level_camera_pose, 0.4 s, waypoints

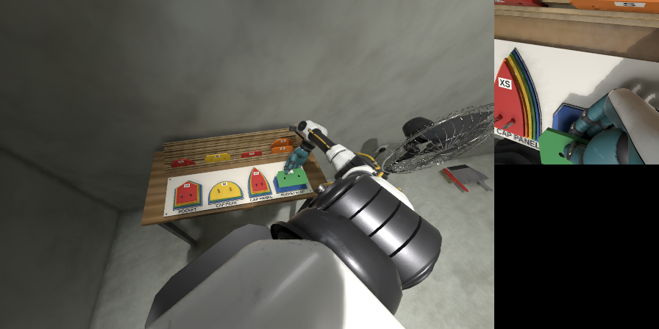R 188 668 420, -48 29 -83, -12 91 39, 0, tips 16 41 124, 21 55 126, 4 52 125, -12 52 120, -27 52 108. Base. Head -37 55. Camera 727, 0 82 57, 100 0 0
R547667355452529417488591539000t500500500i500500500m500500500r500500500l500500500 B500500500 E500500

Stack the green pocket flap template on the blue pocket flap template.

R547671355452534419487588545000t501537478i498474487m502485491r500498499
